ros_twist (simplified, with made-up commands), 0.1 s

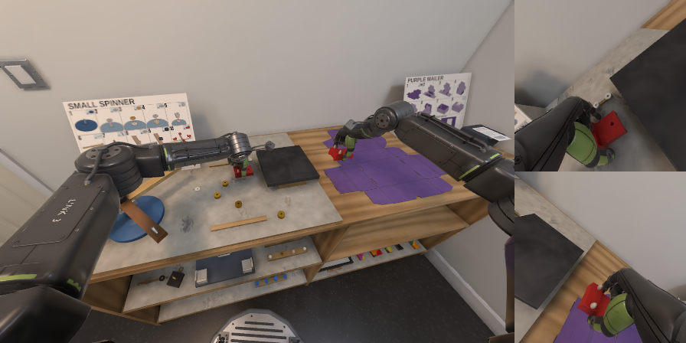R 640 -282 119, 0 1 -100, 97 26 0, 26, tips 15 19 124, 15 74 125, 6 45 63, -10 42 56, -22 41 51. L 620 92 30, 0 0 -100, -96 -27 0, 39, tips 15 -10 125, 15 -84 125, 6 -43 74, -10 -40 66, -22 -39 60. Base. Head 3 44. Camera 106 3 517, 72 4 -69, 5 -100 0

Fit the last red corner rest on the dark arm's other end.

right_twist: {linear: {x: 0.000, y: 0.000, z: 0.000}, angular: {x: 0.00, y: 0.00, z: 0.00}}
right_gripper: {position: 0.010}
right_thumb: {thumb_x: 0.000, thumb_y: 0.000, thumb_z: 0.000}
right_index: {index_x: 0.000, index_y: 0.000, index_z: 0.000}
right_middle: {middle_x: 0.000, middle_y: 0.000, middle_z: 0.000}
right_ring: {ring_x: 0.000, ring_y: 0.000, ring_z: 0.000}
right_little: {little_x: 0.000, little_y: 0.000, little_z: 0.000}
left_twist: {linear: {x: 0.004, y: 0.004, z: -0.003}, angular: {x: 0.00, y: 0.00, z: 0.00}}
left_gripper: {position: 0.038}
left_thumb: {thumb_x: 0.000, thumb_y: 0.000, thumb_z: 0.000}
left_index: {index_x: 0.000, index_y: 0.000, index_z: 0.000}
left_middle: {middle_x: 0.000, middle_y: 0.000, middle_z: 0.000}
left_ring: {ring_x: 0.000, ring_y: 0.000, ring_z: 0.000}
left_little: {little_x: 0.000, little_y: 0.000, little_z: 0.000}
cmd_vel: {linear: {x: 0.000, y: 0.000}, angular: {z: 0.00}}
head: {pan: 0.00, tilt: 0.00}
